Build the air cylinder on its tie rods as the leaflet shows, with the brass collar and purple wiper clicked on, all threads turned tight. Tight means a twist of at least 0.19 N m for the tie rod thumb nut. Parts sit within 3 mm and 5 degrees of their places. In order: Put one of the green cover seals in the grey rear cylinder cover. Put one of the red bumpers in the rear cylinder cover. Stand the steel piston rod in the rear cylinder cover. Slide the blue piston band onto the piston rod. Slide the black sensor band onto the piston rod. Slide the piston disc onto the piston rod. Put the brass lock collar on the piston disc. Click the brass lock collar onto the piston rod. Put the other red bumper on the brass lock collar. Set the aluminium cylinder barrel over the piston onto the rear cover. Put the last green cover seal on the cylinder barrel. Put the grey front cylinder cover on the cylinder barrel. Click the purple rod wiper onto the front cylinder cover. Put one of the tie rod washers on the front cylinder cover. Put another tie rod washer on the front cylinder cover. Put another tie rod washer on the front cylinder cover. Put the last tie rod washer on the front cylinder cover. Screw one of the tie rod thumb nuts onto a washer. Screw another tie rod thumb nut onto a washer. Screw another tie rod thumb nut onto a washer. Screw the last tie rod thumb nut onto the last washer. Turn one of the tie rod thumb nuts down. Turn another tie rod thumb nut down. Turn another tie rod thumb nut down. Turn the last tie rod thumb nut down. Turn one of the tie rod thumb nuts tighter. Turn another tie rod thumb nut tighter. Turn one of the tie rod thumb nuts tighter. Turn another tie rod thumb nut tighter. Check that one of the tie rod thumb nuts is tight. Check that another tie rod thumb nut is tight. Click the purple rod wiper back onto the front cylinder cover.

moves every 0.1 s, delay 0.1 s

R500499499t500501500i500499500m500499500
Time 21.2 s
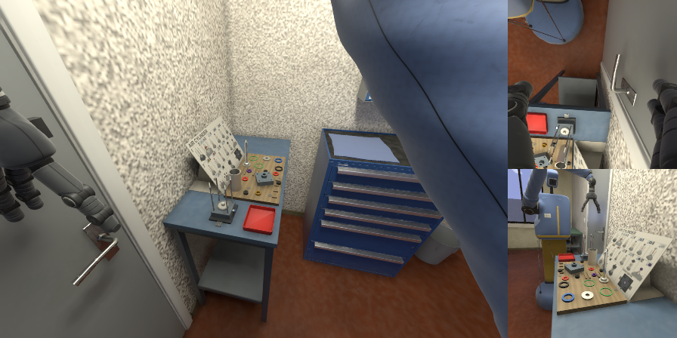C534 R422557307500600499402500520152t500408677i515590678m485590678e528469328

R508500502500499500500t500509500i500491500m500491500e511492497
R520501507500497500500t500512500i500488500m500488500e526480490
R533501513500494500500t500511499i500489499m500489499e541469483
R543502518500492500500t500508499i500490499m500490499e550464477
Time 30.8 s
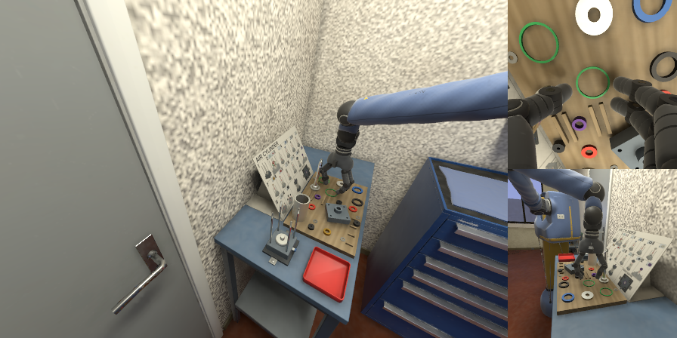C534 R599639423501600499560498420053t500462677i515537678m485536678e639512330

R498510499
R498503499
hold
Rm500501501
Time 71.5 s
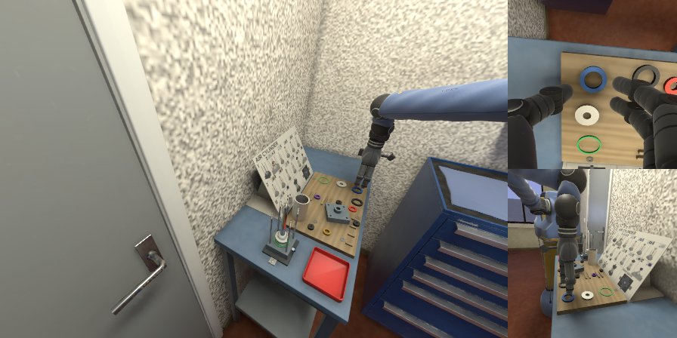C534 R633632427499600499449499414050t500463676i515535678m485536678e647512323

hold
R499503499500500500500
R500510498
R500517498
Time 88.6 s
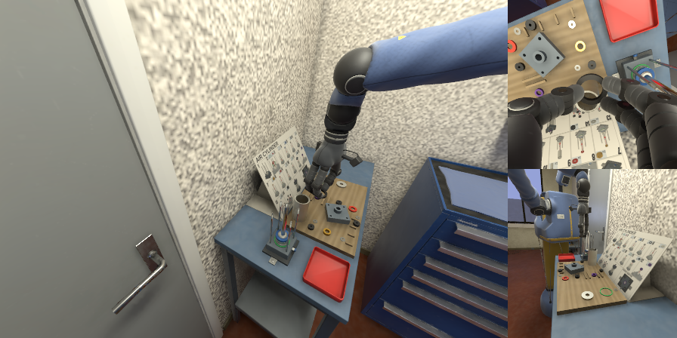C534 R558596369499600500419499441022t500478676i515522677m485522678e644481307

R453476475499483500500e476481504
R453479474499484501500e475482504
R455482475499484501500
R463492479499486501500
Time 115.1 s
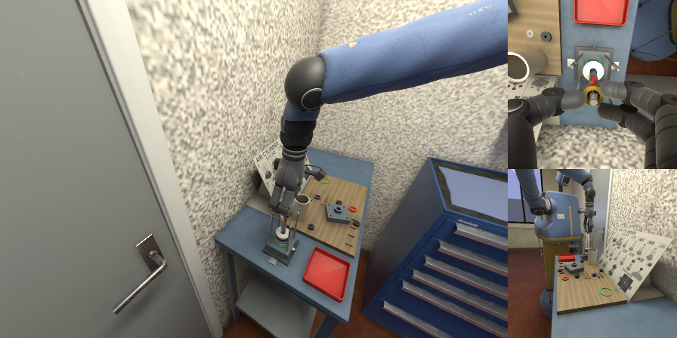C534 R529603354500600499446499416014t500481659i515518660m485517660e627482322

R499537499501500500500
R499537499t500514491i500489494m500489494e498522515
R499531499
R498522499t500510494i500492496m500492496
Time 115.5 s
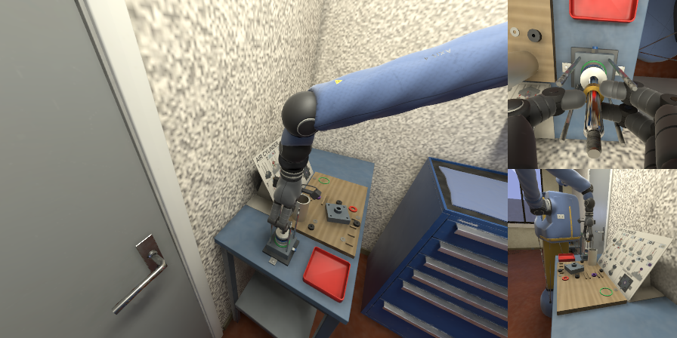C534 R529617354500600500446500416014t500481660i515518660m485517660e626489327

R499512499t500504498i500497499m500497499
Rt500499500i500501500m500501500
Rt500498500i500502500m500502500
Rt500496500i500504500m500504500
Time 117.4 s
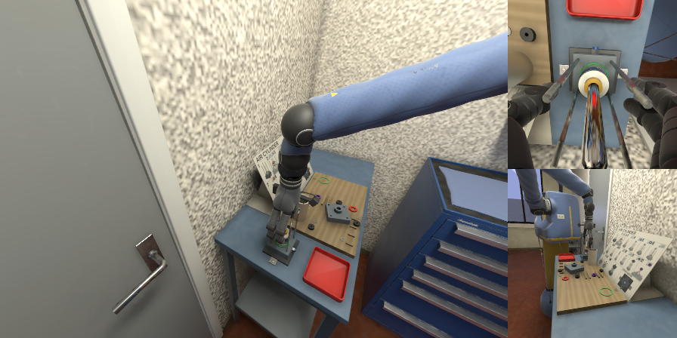C534 R530622355503600505446506416090t500443677i515555678m485556678e623491330

R508485514525500484500e451464503
R509487513524500484500e445467504
R506493508516500489500e458477503
R502502503e477488501
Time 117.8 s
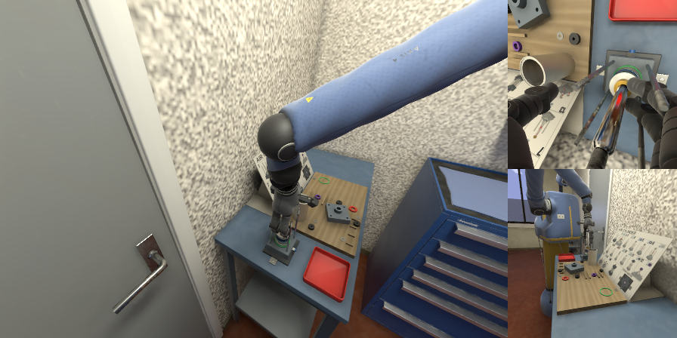C534 R534617361521592533451539422090t500443677i515555678m485556678e608480331

R501506501e488492499
R500507499e490494499
R500508499m500500501e493500502
R500510500i500502501e495505506
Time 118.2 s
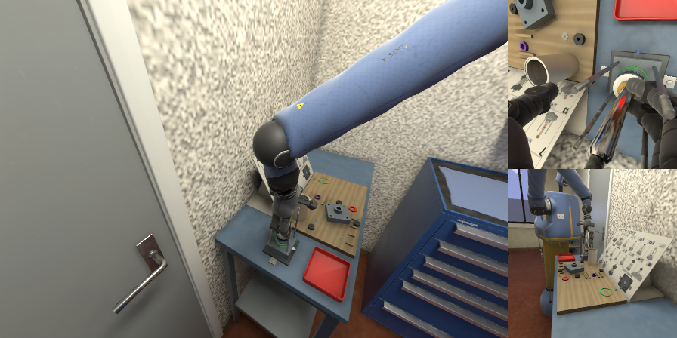C534 R534618361522591535451541423088t500443677i515553677m485554677e600475331

hold
Ri500505502
Rm500504502
Ri500507502m500505502
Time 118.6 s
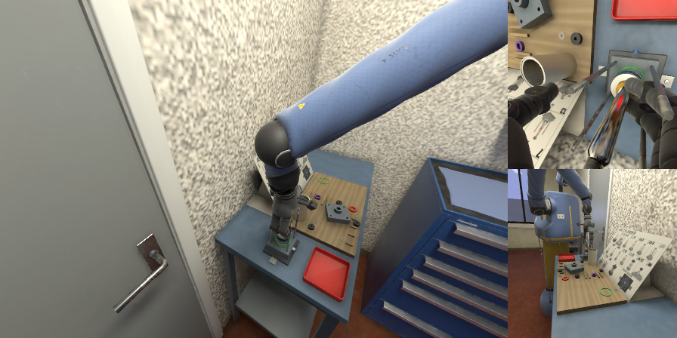C534 R534619361521592533450539422087t500443677i515552678m485552677e602475331

Ri500508501m500506502
hold
R501506501i500509501m500507501
R500496500503500498500i500510501
R499486498500500500500i500510501m500508501
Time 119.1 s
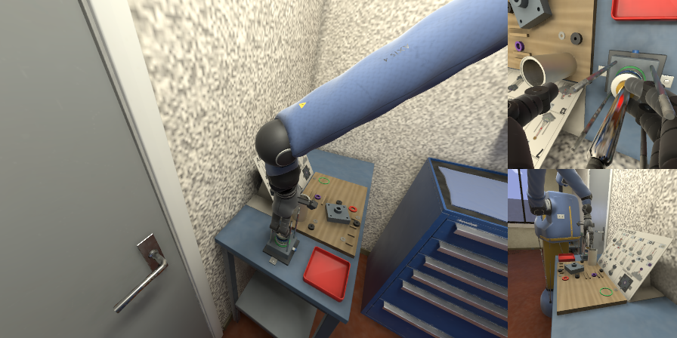C534 R534619361521592533450539422088t500443677i515553678m485554678e602475330

R495481491490500506500
R490480484480500512500i500498500m500499500
R489478483478500514500i500495499m500496499e552512483
R490473486480500513500i500495499e542508483
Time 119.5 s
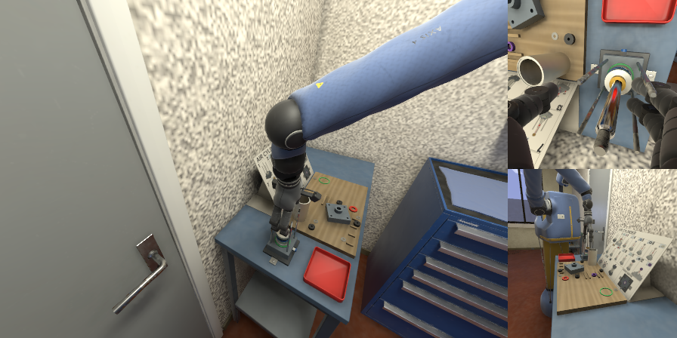C534 R532612357510598515447518417094t500443677i515560679m485559679e618476323

R492461491487499508500e527496480
R495451496m500499500e515484477
R501448500498498501500i500499500e510479474
R509452504499497500500t500501500i500497500m500496500e511480474
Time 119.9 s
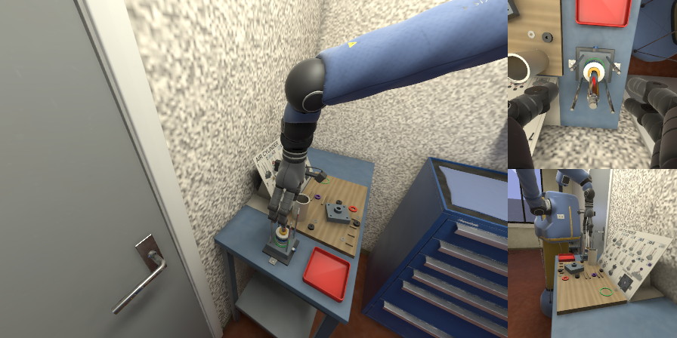C534 R529595353500600501447501415091t500443677i515556678m485556678e625470313

R524473512499494500500t500509500i500488497m500488497e518493479
R537495520499492500500t500511496i500488495m500488495e524505486
R543513523499491500500t500511493i500487490m500487489e526513492
R543518523500491499500t500510488i500486485m500487485
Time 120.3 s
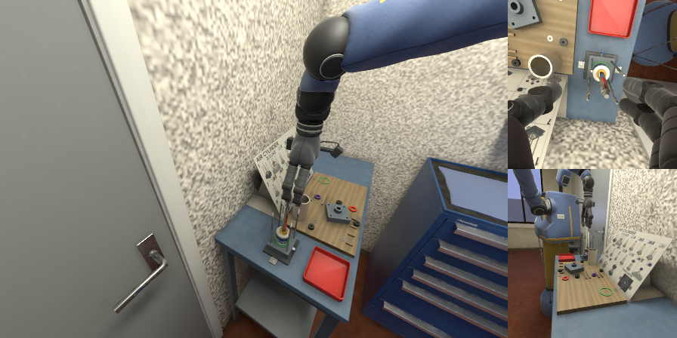C534 R539586358500600500454500411073t500450676i515546675m485546675e632469308

R541521520501491499500t500513486i500488488m500489488
R539522520501491499500t500511489i500496493m500497494
R540524519501491499500i500498498m500498498e520518498
R540526520501491499500t500503498i500498499m500497499e518517498
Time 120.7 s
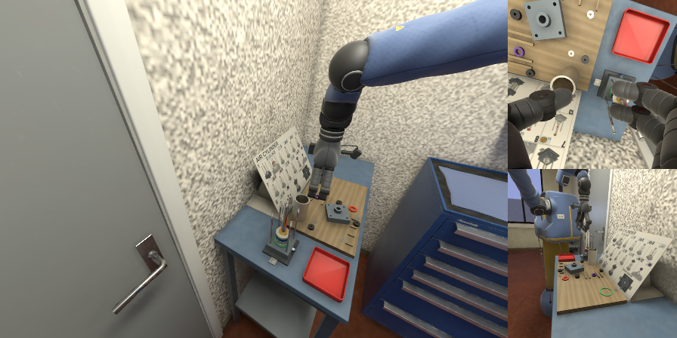C534 R559597369499600499468499405043t500467659i515532660m485532661e643477305

R540526520501490499500t500500505i500494498m500494498e517518498
R539526520501490499500t500492507i500498500m500498500e516519500
R538527520501491499500t500501498e515519501
R538527520501491499500t500503496
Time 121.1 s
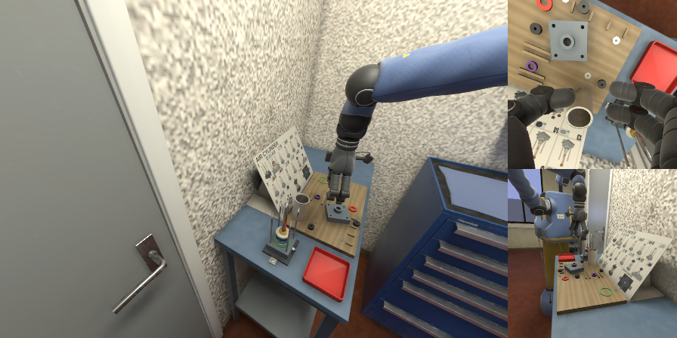C534 R575607376499600499480499402040t500466663i515528659m485528659e648483305

R538528519501491499500t500504496e521533503
R538528519501491499500e522536504
R538529519501491500500e516529503
R537529520501491499500e515529503
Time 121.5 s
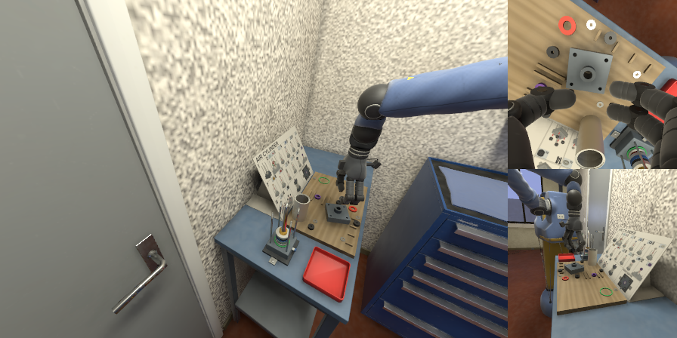C534 R593621386499600499495499400038t500469659i515529660m485529660e656496306

R536529519501491499500e516536504
R534528518501491499500
R528524514501493499500
R520518510501495499500
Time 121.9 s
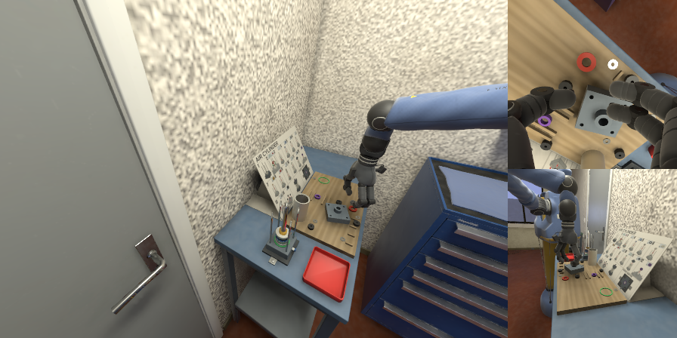C534 R609633394500600499508499400038t500469659i515529660m485529660e661507307

R510509505
R502502501501499500500
R499499500
hold
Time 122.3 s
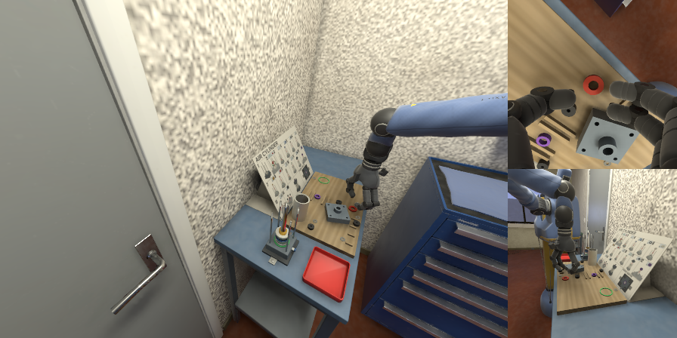C534 R613637396500600500512500401038t500469659i515529660m485529660e662509307

hold
R498505499
R498513499e504516504
R499519499e507527505
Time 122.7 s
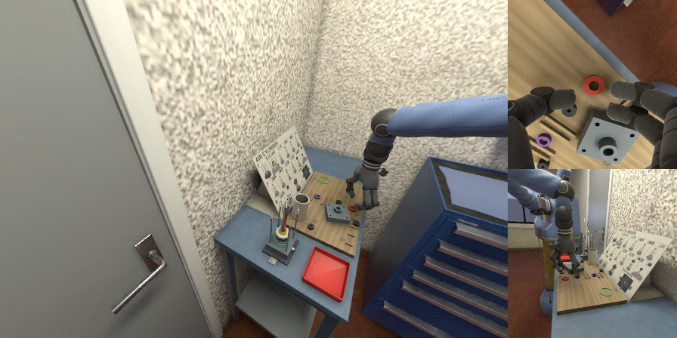C534 R613638396500600500511500401038t500469659i515529660m485529660e662509308

R500520499e506525505
R499516499e503516504
R498509499501500499500e501509503
hold
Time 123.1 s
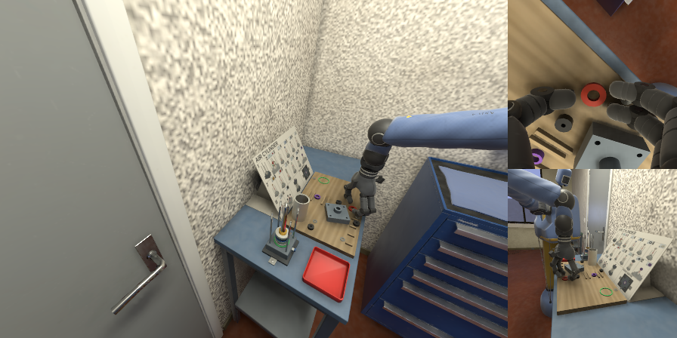C534 R613647396500600500511500401038t500469659i515529660m485529660e664518309

hold
hold
Rt500507500i500493500m500493500
Rt500512500i500488500m500488500
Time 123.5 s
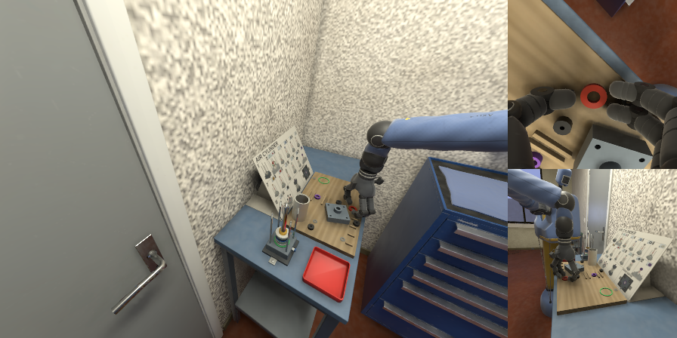C534 R613648396500600500511500401035t500470659i515528660m485528660e664518310

hold
Rt500499499i500499499m500499499
Rt500502497i500498498m500498498
Rt500505495i500496497m500496497
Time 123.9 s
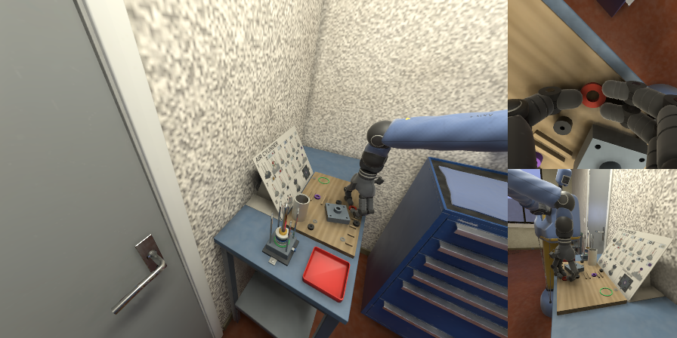C534 R613648396500600500511500401022t500476658i515521660m485521659e664518310

Rt500508496i500494497m500494497
Ri500493498m500493498
hold
hold
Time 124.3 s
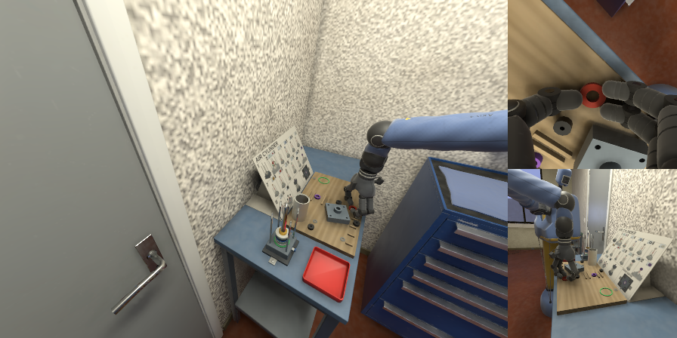C534 R613648396500600500511500401021t500477658i515520660m485520660e664518310

Ri500493497m500493497
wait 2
R499495499
R498489499
R493476497500502500500
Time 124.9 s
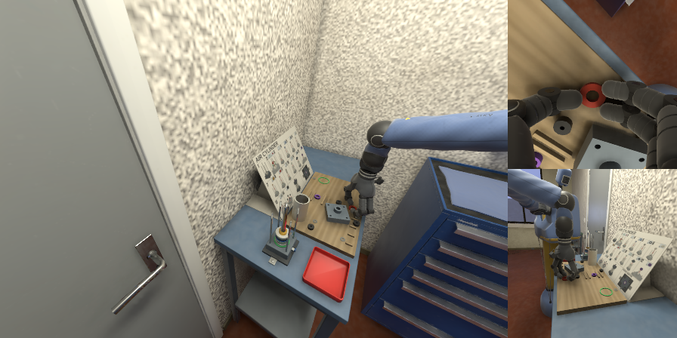C534 R613647396500600500511500401021t500477658i515520660m485520660e664517309

R487465493500504500500
R477461487500507500500
R468463483500508500500e495483497
R463466481499509500500e492482500
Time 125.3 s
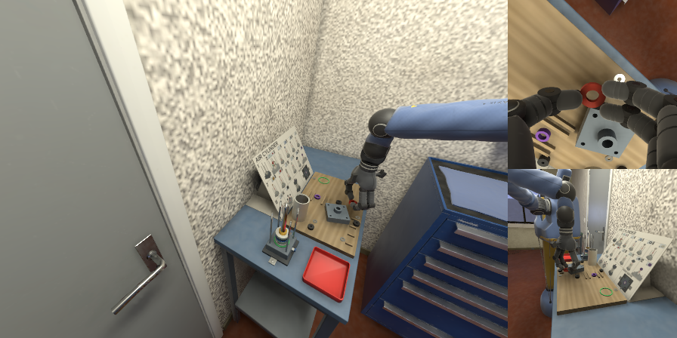C534 R608635393500600501506501400021t500477658i515520660m485520660e664513307

R461468480499509500500e491484502
R460470480499509500500e491486503
R459471480499509500500e486477503
R459472479499510500500e481469502
